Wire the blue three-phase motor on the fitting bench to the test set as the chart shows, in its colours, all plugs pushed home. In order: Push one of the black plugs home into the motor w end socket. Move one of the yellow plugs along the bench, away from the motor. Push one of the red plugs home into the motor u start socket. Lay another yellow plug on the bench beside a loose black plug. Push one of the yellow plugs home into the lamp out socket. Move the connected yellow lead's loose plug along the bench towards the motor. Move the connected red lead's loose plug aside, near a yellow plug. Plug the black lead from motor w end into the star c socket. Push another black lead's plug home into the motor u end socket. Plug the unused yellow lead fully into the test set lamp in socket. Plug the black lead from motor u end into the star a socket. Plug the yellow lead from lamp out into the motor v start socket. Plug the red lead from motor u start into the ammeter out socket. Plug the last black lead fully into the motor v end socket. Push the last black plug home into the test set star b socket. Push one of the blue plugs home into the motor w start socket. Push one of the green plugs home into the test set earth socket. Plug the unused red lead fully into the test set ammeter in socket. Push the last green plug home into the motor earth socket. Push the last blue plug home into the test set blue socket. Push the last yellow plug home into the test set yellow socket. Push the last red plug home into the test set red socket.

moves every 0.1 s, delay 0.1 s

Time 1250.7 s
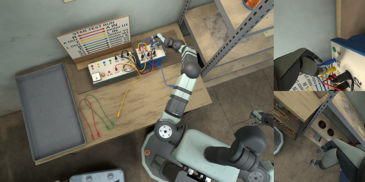C577 R672825280501594467491533594017t513518605i513560606m505536562r492534555e700741218 L522812401425565488518503402009t513475605i513446605m506463563r492466555e561738328

Lt500493499i501505500
hold
L499499500t500496500i501505500
Lt500497500i500505500
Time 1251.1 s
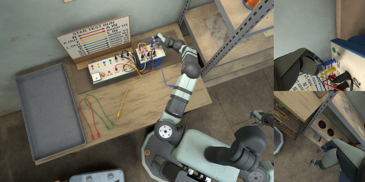C577 R672825280501594467491533594017t513518605i513560606m505536562r492534555e700741218 L523812401425565488518503402001t513470604i513450605m506463563r492466555e561738328

Lt500497500i500505500
Lt500499500i500502500
Lt500494498i501506498m500500499
Lt501489497i502511496m500500497r500500498
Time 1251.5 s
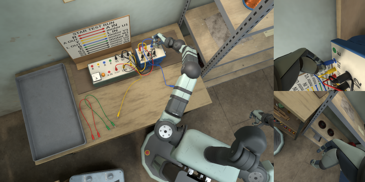C577 R672825280501594467491533594017t513518605i513560606m505536562r492534555e700741218 L523812401425565488518503402000t513469605i513453606m506463563r492466555e561738328

Lt501488496i502512496
Lm500500497r500500497
Lt501488496m500500497
Li502512495r500500498
L499500499i502513495m500500497r500500498
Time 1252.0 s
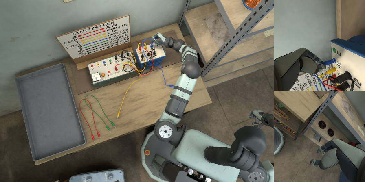C577 R672825280501594467491533594017t513518605i513560606m505536562r492534555e700741218 L523812401425565488518503402000t513467604i513454606m506463559r492466552e561738328

Lr500500498
Lm500500497r500500498
Lt501490496i502510496r500500498
L498500498t500493498i501507498m500500498r500499498
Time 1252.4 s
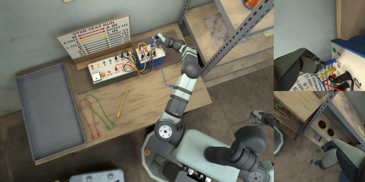C577 R672825280501594467491533594017t513518605i513560606m505536562r492534555e700741218 L523812401425565488518503402000t513467605i513454606m506463555r492466550e561738328

L497501497r500499499
L496503496r500499500
L497506497t501493498m500500501r500499500
L498508497t501491497i502510496
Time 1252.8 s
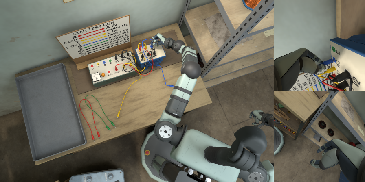C577 R672825280501594467491533594017t513518605i513560606m505536562r492534555e700741218 L522812400425565488518503402000t512467604i513453606m506463554r492465548e561738328

L498510497t502490497i502512496m500499500r500499499
L498511497t502489496i502513495m500499499
L498511497t503488495i503515494
L499511497t503487495i503517493m500500499
